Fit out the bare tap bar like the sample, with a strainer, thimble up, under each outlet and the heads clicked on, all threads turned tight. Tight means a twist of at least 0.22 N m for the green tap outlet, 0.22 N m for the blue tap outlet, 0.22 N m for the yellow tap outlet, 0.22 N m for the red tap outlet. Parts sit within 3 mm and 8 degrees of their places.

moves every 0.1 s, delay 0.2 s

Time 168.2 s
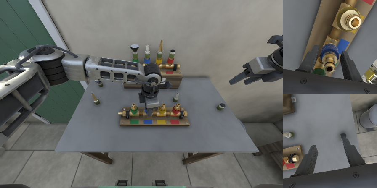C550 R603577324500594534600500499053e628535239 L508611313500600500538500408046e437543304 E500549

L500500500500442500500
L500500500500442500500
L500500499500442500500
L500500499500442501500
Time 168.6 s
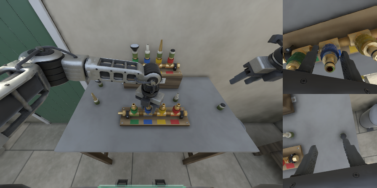C550 R603576324500594534600500499053e628535239 L508611313500600500595500470046e437543304 E500549

L500500500500442501500
L501500501500442500500e500502500
L500500500500445500500
L500500500500465500500
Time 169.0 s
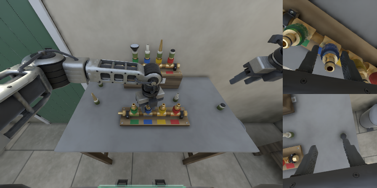C550 R603576324500594534600500499053e628535239 L508611313500600500585500553046e437545304 E500549

L500500500
hold
hold
L500500500500500500460
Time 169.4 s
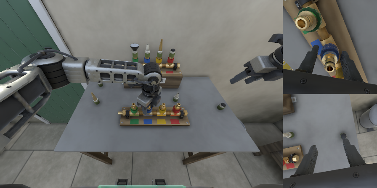C550 R603575324500594534600500499053e628535239 L508610313500600500564500577046e437545304 E500549

L500500500500500500460
L500500500500500500465
hold
L500500500500504500500
L500500500500524500500
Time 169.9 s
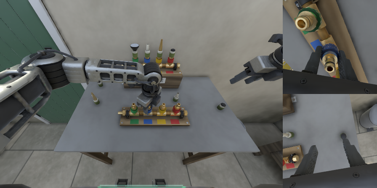C550 R603576324500594534600500499053e628535239 L508610313500600500564500577033e437545304 E500549

L500500500500545500500
L500500500500555500500
L500500500500557500500
L500500500500557500500
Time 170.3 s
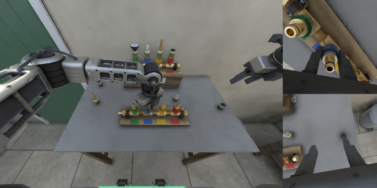C550 R603576324500594534600500499053e628535239 L508610313500600500591500541033e437544304 E500549

L500500500500557500500
L500500500500557500500
L500500500500557500500
L500500500500557500500
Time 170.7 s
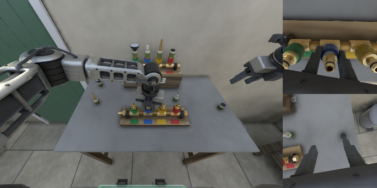C550 R603576324500594534600500499053e628535239 L508610313500600500591500458033e437543304 E500549

L500500500500557500500
L500500500500557500500
L500500500500557500500
L500500500500557500500
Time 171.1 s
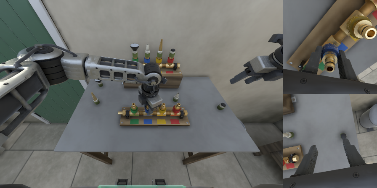C550 R603576324500594534600500499053e628535239 L508610313500600500518500402033e437541305 E500549

L500500500500557500500
L500500500500557500500
L500500500500557500500
L500500499500557500500
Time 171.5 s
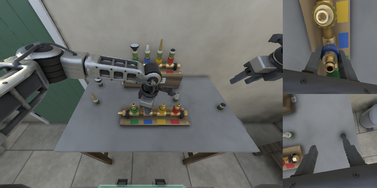C550 R603576324500594534600500499053e628535239 L508610313500600500438500422033e437540305 E500549

L500500499500556500500
L500500499500548500500
L500500499500540500500e501496500
L500500499500538500500
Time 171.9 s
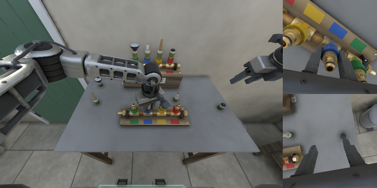C550 R603576324500594534600500499053e628535239 L508611313500600500401500489033e438539305 E500549

L500500499500539500500
L500500500500540500500
L500500501500536500500
L500500500500523500500
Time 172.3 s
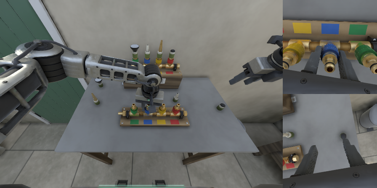C550 R603577324500594534600500499053e628535239 L508612312500600500406500534035e438539305 E500549

L500500500
hold
L500500500500503500500
R500500500500501500494 L500500500500503500521
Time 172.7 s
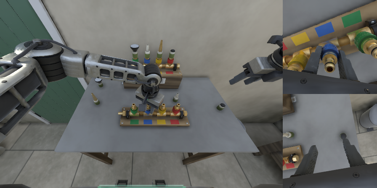C550 R603576324500594534600500499053e628535239 L508611313500600500418500557033e438539305 E500549

hold
hold
hold
R500502500 L500497500
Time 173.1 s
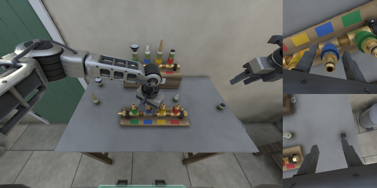C550 R603576324500594534600500499047e628535239 L508612313500600500419500559054e438539305 E500549

R503511500500502500500 L499486500
R506522499500506500500 L497472501500497500500
R509533497500510500500 L488462502501484499500
R512540497500513500500 L477460503502469498500
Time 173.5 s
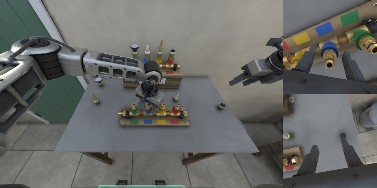C550 R605583324502594534600500493047e628535238 L506603313500600500417500555054e437535305 E500549

R513543497500515500500 L466469504503458497500
R513544496499515500500 L461480505502453496500e458485488
R512543496499513500500 L459488506502451496500
R511540497500511500500 L460491506502451496500
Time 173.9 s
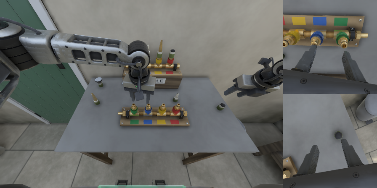C550 R610602323509594532596500471047e628536238 L492590315504600506400504495054e421527302 E500549

R508531498 L461493505502450495500
R505522499 L462493505502450494500
R503511499 L463493505502451494500
R501504499 L464493505502451493500e469497477
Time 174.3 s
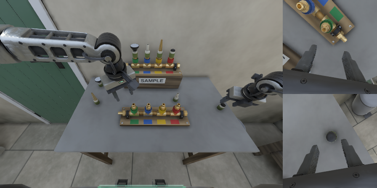C550 R613614322512594531593500464047e628539239 L475587317506599513431513429054e404525294 E500549

L464493505502451492500e470498475
L463494505501451492500e471502474
L463493505501451491500e474502473
L463493505502451491500
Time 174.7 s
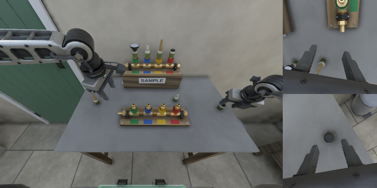C550 R614614322512594531594500465047e628539239 L459584320506598519499519402054e391525283 E500549

L462493505503451490500
L461493506503451490500
L460493506502452489500
L458492506503452488500
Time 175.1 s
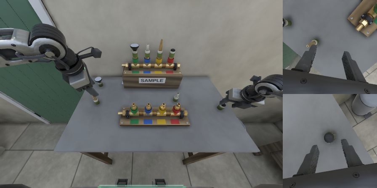C550 R614614322512594531594500465047e628539239 L442581322504596527567517428054e380527270 E500549

L454492506503452488500
L452491506503455488500e486502466
L456492506503467491500
L463493504502481495500
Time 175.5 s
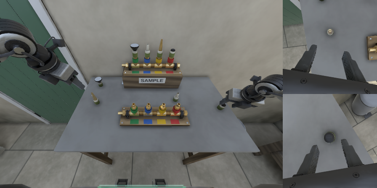C550 R614614322512594531594500465047e628539239 L422577325501594533599503488054e373529255 E500549

L478496502501492498500
hold
hold
hold
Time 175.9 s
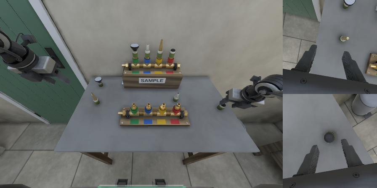C550 R614614322512594531594500465047e628539239 L414576326501594534600500499054e371530249 E500549

L500500500
R500501501
R501509504
R502518506500501500500
R503523508e497507514
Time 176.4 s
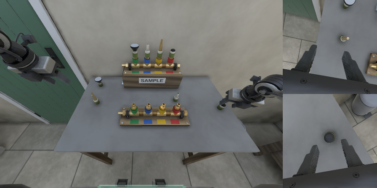C550 R614614322512594531594500465047e628540240 L414576326501594534600500499054e371530249 E500549

R504523508
R503518507
R502514504
R501507502
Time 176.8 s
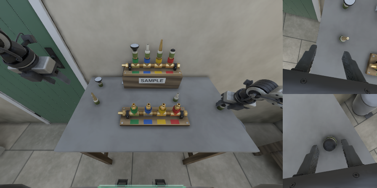C550 R615625326512594531593500464047e626543245 L414576326500594534600500499054e371530249 E500549

hold
hold
R500500500500500500460
R501500500500500500460
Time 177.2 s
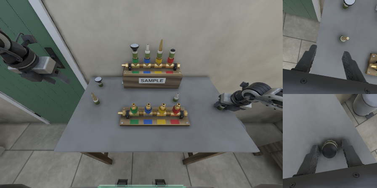C550 R615627326512594531593500464047e626544246 L414576326501594534600500499054e371530249 E500549

R500500500500500500460
R500500500500500500490
R499498500500500500490
R496489499500500500490
R490478497
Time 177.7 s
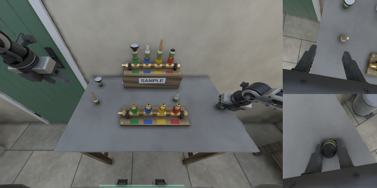C550 R615627326512594531593500464028e626544246 L414576326500594534600500499054e371530249 E500549

R477472492500498500500
R466472489500496500500
R459476487500495500500
R456480486500494500500
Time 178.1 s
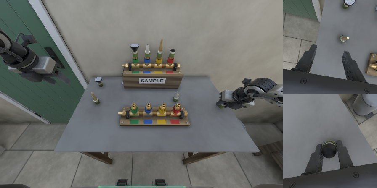C550 R608617324511594531594500466028e627541243 L414576326500594534600500499054e371530249 E500549

R455482485500494500500
R455481485500494500500
R455481486500493500500
R454482486499493501500
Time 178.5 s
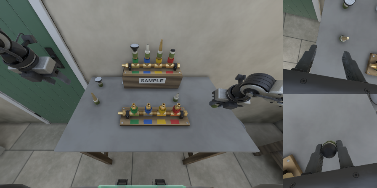C550 R587607317509594533597500475028e627541244 L414576326500594534600500499054e371530249 E500549

R455482485499493500500e494501522
R455482485500494500500e492501526
R455481486500494500500e489505530
R455482486499494501500
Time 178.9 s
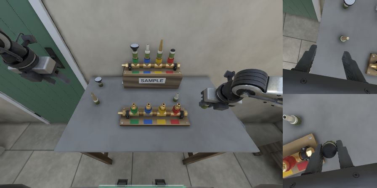C550 R569600311506594533599499484028e624542253 L414576326500594534600500499054e371530249 E500549

R455484488500495500500
R458487491500496500500
R469496495
R480504498
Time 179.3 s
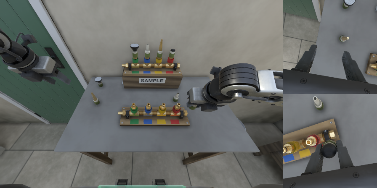C550 R550592306503594534600499492028e616545270 L414576326500594534600500499054e371530249 E500549

R491505500
hold
hold
hold
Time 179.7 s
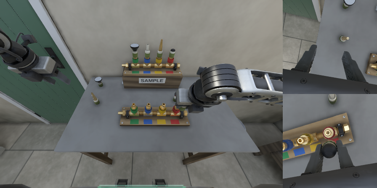C550 R542593305503594534600500493028e612547275 L414576326500594534600500499054e371530249 E500549

R500501508
R500502516
R501503517
R501504514
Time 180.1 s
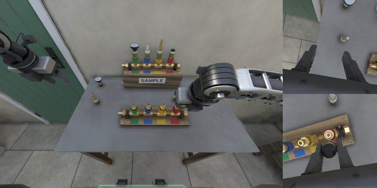C550 R542593310503594533600500493028e611547275 L414576326500594534600500499054e371530249 E500549

R501505509
R500506504
R500506502
R500507501
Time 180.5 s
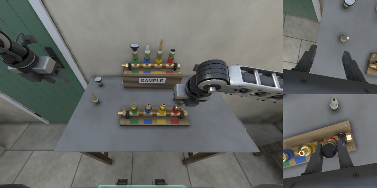C550 R543596313502594533600500493028e611548276 L414576326500594534600500499054e371530249 E500549

R500507500
R500508500
R500509500
R500509501
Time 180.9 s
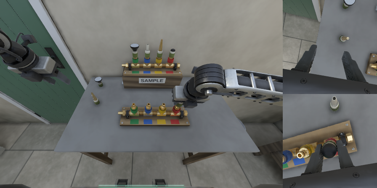C550 R543598313502594533600500493028e611550275 L414576326501594534600500499054e371530249 E500549

R500511501
R500512501e500501500
R500513501
R500515502
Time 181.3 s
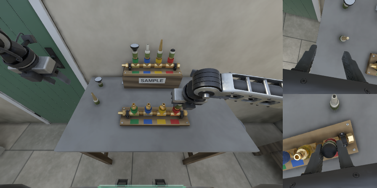C550 R543601313503594534600500493028e611550276 L414576326501594535600500499054e371530250 E500549

R500515502
R500515502
hold
hold
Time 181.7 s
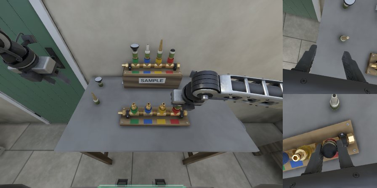C550 R543602314503594535600500493028e611551276 L414575326501594535600500499054e371530250 E500549

R500509501
R500503500
R500500500
R500498500
R500497500
